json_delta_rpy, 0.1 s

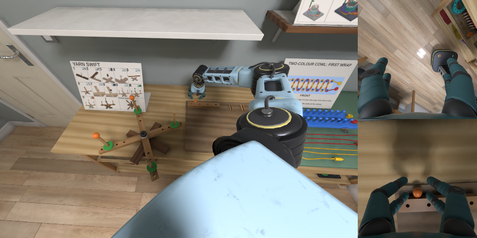R 485 -544 59, 20 -21 -96, -73 -69 0, 37, tips 19 -27 131, 19 26 131, -19 26 131, -19 -26 131. L 430 516 344, 0 0 -100, 0 -100 0, 112, tips 19 66 131, 19 -66 131, -19 -66 131, -19 66 131. Base. Head -42 55. Camera 107 -48 641, 43 -39 -82, -67 -75 0

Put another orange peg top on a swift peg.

{"right": {"position": {"x": -0.3, "y": 0.5, "z": 0.1}}}
